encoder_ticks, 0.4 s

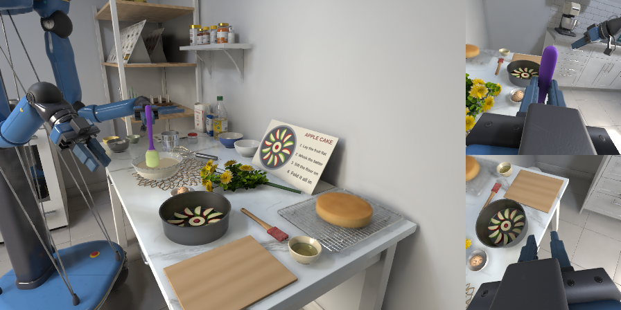R joints 26 -6 129 0 -76 0, 482 -409 252, 65 -31 -70, -43 -90 0, 25. L joints 0 -5 107 78 -70 -74, 489 9 268, 37 -92 -13, -93 -37 0, 19. Torso joints 729. Base. Camera 816 -1052 502, 0 94 -34, 100 0 0
2343,1977,3512,2051,1178,2046,25,2045,1993,3262,2930,1251,1203,19,729,0,0,2048

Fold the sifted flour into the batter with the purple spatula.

2342,1977,3511,2050,1178,2046,25,2063,1999,3285,2927,1228,1229,0,729,0,0,2048
